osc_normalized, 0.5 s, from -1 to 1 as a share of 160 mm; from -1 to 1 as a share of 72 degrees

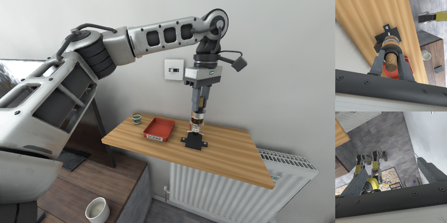R 341 -390 1299, 0 0 -100, 0 -100 0, 110. L 468 110 1114, 0 0 -100, -90 43 0, 29. Base. Head 28 28. Camera 120 43 1270, 78 42 -47, 47 -88 0

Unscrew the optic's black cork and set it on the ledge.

[0.000, 0.000, 0.000, 0.000, 0.000, 0.000, -1.00, 0.000, 0.000, 0.000, 0.000, 0.000, 0.830, 1.00, 0.000, 0.000, 0.000, 0.000, 0.000]
